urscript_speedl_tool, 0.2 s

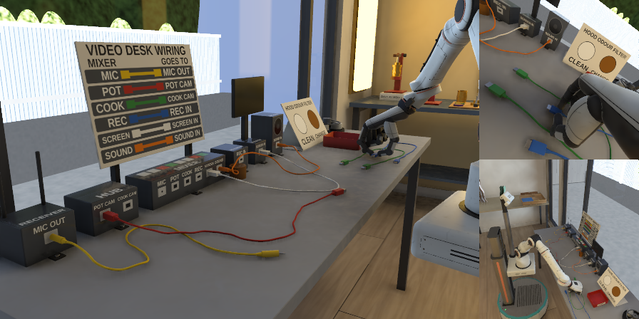R 493 366 1477, -6 99 -9, -80 0 60, 2, tips 25 49 154, 26 82 156, 9 62 91, -14 59 81, -31 59 73. Base. Camera 372, 0 25 97, 100 0 0

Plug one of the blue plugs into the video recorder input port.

speedl(in_tool([0.044, 0.018, -0.197, -0.08, 0.09, 0.34]), a=5)
rq_move(255)
set_thumb([0.000, 0.000, 0.000])
set_index([0.000, 0.000, 0.000])
set_middle([0.000, 0.009, -0.007])
set_ring([0.000, 0.008, -0.006])
set_little([0.000, 0.000, 0.000])
set_base([0.000, 0.000, 0.00])
